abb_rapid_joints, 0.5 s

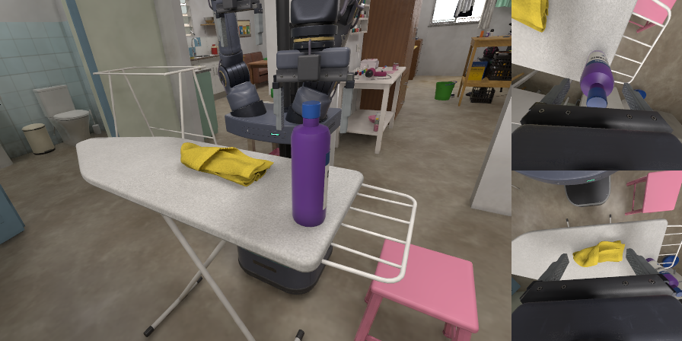R joints -60 33 -15 66 -6 97 46, 370 72 1216, 0 0 -100, 0 100 0, 110. L joints 11 45 4 39 -23 89 3, 617 384 1081, 6 1 -100, -22 98 0, 101. Torso joints 529. Camera 1046 554 1228, -73 -51 -46, -54 84 -7
T_ROB_R: MoveAbsJ [-59.8,32.6,-15.3,65.7,-5.7,97.1,45.8], vmax, fine, tool0;
T_ROB_R: g_MoveTo 110.0;
T_ROB_L: MoveAbsJ [10.7,44.7,3.6,39.2,-22.5,89.1,2.6], vmax, fine, tool0;
T_ROB_L: g_MoveTo 100.6;
Set_torso [528.7];

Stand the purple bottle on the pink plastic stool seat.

T_ROB_L: MoveAbsJ [11.6,45.0,3.4,42.7,-22.4,85.2,3.1], vmax, fine, tool0;
